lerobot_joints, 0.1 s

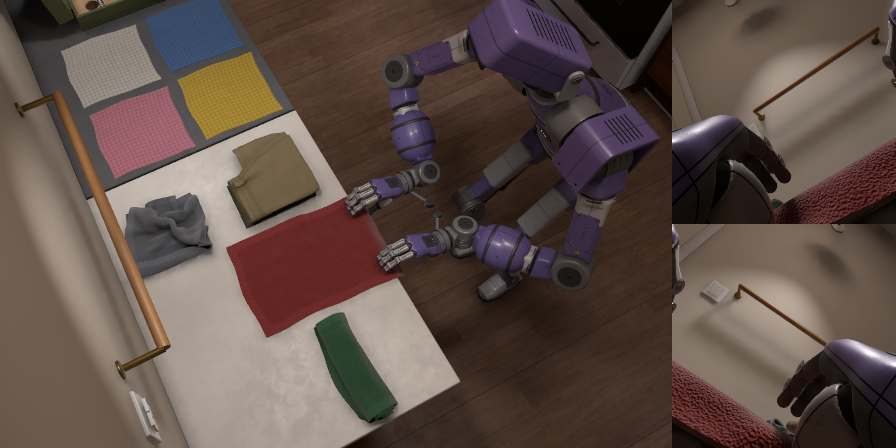R joints 73 36 -99 102 -62 -84 116, 538 -80 804, 88 3 -47, 47 0 88, 54, tips 15 12 124, 21 81 125, 4 82 125, -12 82 121. L joints 42 30 -58 102 -80 -57 106, 538 79 804, 88 -4 -47, -47 0 -88, 55, tips 15 -12 124, 21 -82 126, 4 -82 125, -13 -82 122. Torso joints 375. Base. Camera 961 620 2415, -20 -39 -90, -89 46 0
{"right_j1.pos": 73.4, "right_j2.pos": 35.6, "right_j3.pos": -99.2, "right_j4.pos": 102.2, "right_j5.pos": -61.6, "right_j6.pos": -83.6, "right_j7.pos": 115.6, "right_grip.pos": 56, "right_thumb_x.pos": 15.2, "right_thumb_y.pos": 12.2, "right_thumb_z.pos": 124.5, "right_index_x.pos": 21.2, "right_index_y.pos": 81.3, "right_index_z.pos": 125.2, "right_middle_x.pos": 4.2, "right_middle_y.pos": 81.5, "right_middle_z.pos": 125.4, "right_ring_x.pos": -12.4, "right_ring_y.pos": 82.0, "right_ring_z.pos": 121.5, "left_j1.pos": 42.4, "left_j2.pos": 30.2, "left_j3.pos": -58.1, "left_j4.pos": 102.2, "left_j5.pos": -79.6, "left_j6.pos": -56.6, "left_j7.pos": 105.7, "left_grip.pos": 57, "left_thumb_x.pos": 15.1, "left_thumb_y.pos": -11.9, "left_thumb_z.pos": 124.4, "left_index_x.pos": 21.4, "left_index_y.pos": -81.8, "left_index_z.pos": 125.7, "left_middle_x.pos": 4.0, "left_middle_y.pos": -81.5, "left_middle_z.pos": 125.4, "left_ring_x.pos": -12.9, "left_ring_y.pos": -81.8, "left_ring_z.pos": 122.0, "t1.pos": 375.1, "forward.pos": 0.0, "left.pos": 0.0, "turn_left.pos": 0.0}

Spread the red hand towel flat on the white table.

{"right_j1.pos": 73.4, "right_j2.pos": 36.0, "right_j3.pos": -99.1, "right_j4.pos": 103.2, "right_j5.pos": -61.6, "right_j6.pos": -83.8, "right_j7.pos": 115.0, "right_grip.pos": 46, "right_thumb_x.pos": 15.2, "right_thumb_y.pos": 17.7, "right_thumb_z.pos": 124.4, "right_index_x.pos": 21.2, "right_index_y.pos": 76.7, "right_index_z.pos": 125.1, "right_middle_x.pos": 4.3, "right_middle_y.pos": 77.0, "right_middle_z.pos": 125.4, "right_ring_x.pos": -12.5, "right_ring_y.pos": 77.5, "right_ring_z.pos": 121.5, "left_j1.pos": 42.1, "left_j2.pos": 30.4, "left_j3.pos": -58.0, "left_j4.pos": 103.1, "left_j5.pos": -79.3, "left_j6.pos": -56.7, "left_j7.pos": 105.0, "left_grip.pos": 47, "left_thumb_x.pos": 15.1, "left_thumb_y.pos": -17.3, "left_thumb_z.pos": 124.4, "left_index_x.pos": 21.4, "left_index_y.pos": -77.1, "left_index_z.pos": 125.7, "left_middle_x.pos": 4.0, "left_middle_y.pos": -77.0, "left_middle_z.pos": 125.4, "left_ring_x.pos": -12.9, "left_ring_y.pos": -77.3, "left_ring_z.pos": 122.0, "t1.pos": 375.1, "forward.pos": 0.0, "left.pos": 0.0, "turn_left.pos": 0.0}
